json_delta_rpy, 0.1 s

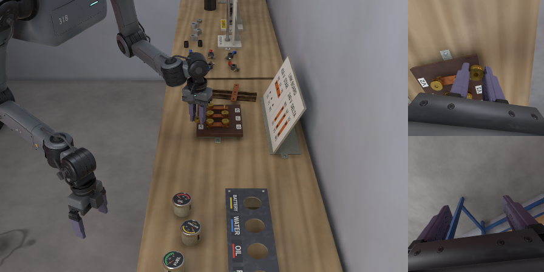R 250 -290 833, 0 0 -100, 0 100 0, 94. L 330 236 886, 0 0 -100, -100 -3 0, 27. Base. Camera 927 -953 1775, -35 73 -59, 90 43 -1

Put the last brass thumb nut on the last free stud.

{"left": {"position": {"x": 4.7, "y": 23.6, "z": -0.3}, "rotation": {"roll": 0.1, "pitch": 0.0, "yaw": 12.3}, "grip": 0.00}}
